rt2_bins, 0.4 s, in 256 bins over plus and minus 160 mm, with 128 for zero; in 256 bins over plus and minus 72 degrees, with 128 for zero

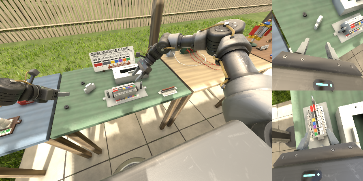R 611 -201 1001, 1 64 -77, 100 -1 1, 56. L 591 234 1035, 51 -39 -77, -61 -79 0, 56. Base. Head -20 49. Camera 123 -27 1454, 62 -23 -75, -35 -94 0

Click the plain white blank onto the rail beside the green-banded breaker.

0 128 128 128 128 128 128 125 128 128 128 128 128 128 125 137 128 128 128 128
